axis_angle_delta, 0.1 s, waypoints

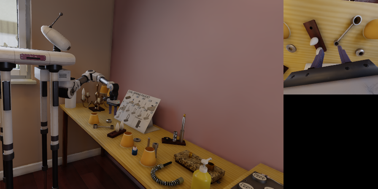R 576 -167 160, 1 -1 -100, -27 96 -1, 45. Base. Camera -237 -1476 637, 64 75 -19, 77 -63 9

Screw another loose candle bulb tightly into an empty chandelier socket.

position: 0.1 -5.4 -1.4; rotation: -0.02 -0.01 1.00 14.0
base: 0.0 0.0 0.0
